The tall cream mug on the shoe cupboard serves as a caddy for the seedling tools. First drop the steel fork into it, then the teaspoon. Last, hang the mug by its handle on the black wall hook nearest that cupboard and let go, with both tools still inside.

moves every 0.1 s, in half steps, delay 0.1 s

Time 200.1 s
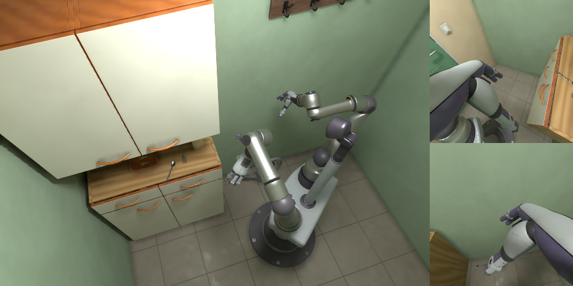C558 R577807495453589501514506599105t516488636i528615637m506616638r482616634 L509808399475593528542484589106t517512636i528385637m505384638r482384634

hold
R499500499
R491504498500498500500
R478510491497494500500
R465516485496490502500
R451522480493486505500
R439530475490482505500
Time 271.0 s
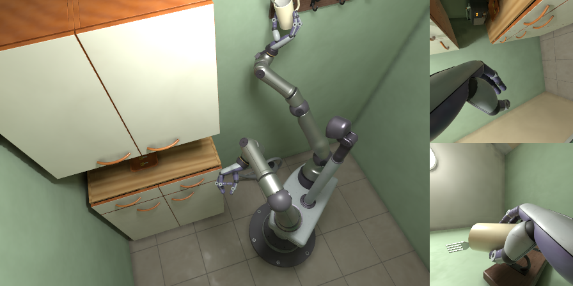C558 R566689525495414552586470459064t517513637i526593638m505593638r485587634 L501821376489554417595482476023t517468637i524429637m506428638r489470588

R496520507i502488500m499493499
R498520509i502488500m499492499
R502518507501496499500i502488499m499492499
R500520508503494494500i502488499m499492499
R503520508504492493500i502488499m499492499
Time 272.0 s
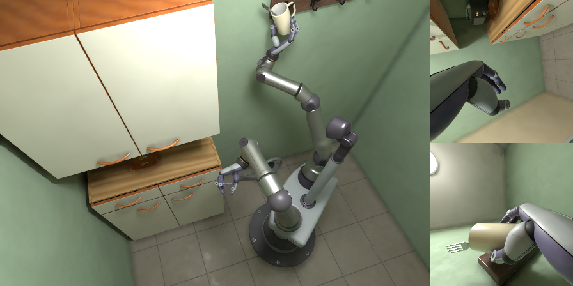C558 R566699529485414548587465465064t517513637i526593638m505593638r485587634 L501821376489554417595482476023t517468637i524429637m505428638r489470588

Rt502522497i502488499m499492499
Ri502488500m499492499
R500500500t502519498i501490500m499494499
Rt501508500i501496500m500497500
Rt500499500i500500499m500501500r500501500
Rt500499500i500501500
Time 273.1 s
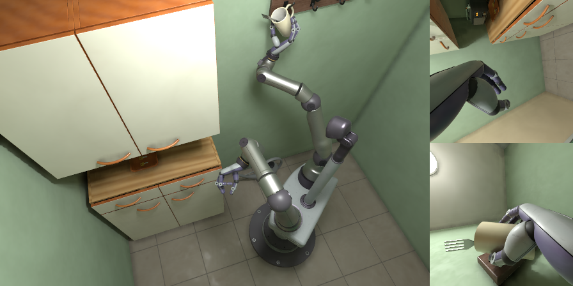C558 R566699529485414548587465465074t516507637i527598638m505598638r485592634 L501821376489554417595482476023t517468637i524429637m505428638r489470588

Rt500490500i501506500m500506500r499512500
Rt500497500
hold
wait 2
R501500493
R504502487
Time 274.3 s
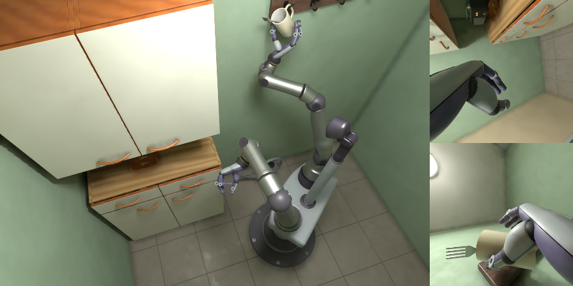C558 R568700523485414548587465465092t517496637i527605638m505605638r483606634 L501821376489554417595482476023t517468637i524429637m506428638r489470588

R513506450500498497500
R515504433500500497500
R514504419501500496500
R517500407501498493500
R514494407501498490500
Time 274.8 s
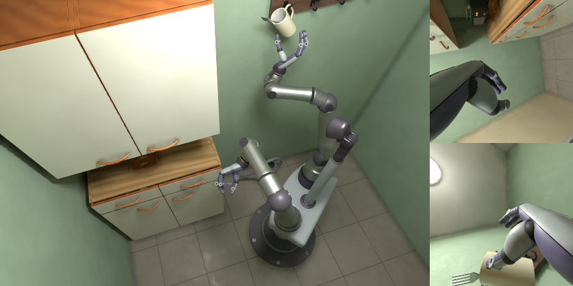C558 R572702505482414548586462466092t517496637i527605638m506605638r483606634 L501821376489554417595482476023t517468637i524429637m506428638r489470588

R510492423501498490500
R506492443501498493500
R501494469
R499498489501500499500
hold
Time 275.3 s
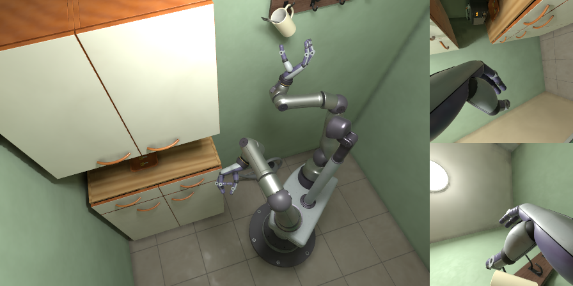C558 R573700489476416548584457467092t517496637i527605638m505605638r483606634 L501821376489554417595482476023t517468637i524429637m506428638r489470588

hold
hold
hold
hold
hold
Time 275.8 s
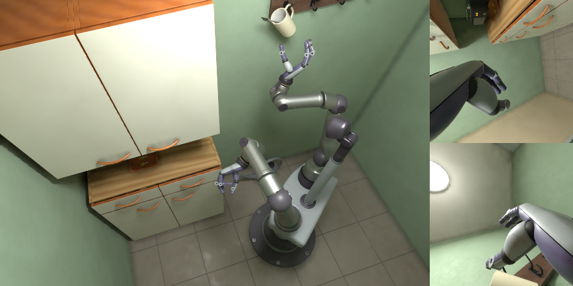C558 R573700489476415548584457467092t517496637i527605638m506605638r483606634 L501821376489554417595482476023t517468637i524429637m505428638r489470588

hold
hold
hold
hold
hold
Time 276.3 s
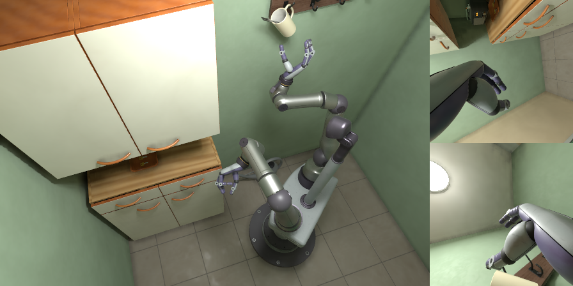C558 R573700489476415548584457467092t517496637i527605638m506605638r483606634 L501821376489554417595482476023t517468637i524429637m506428638r489470588

done
